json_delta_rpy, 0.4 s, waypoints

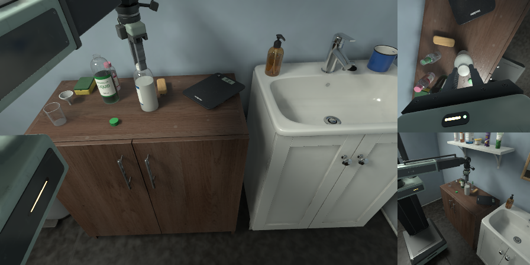R 189 698 187, 0 0 -100, 55 -83 0, 31. Camera 389 -64 587, -1 72 -69, 100 -2 -4

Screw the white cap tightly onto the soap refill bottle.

{"arm": {"position": {"x": 0.2, "y": 0.5, "z": -2.1}, "rotation": {"roll": 0.1, "pitch": 0.0, "yaw": -21.4}, "grip": 0.19}}
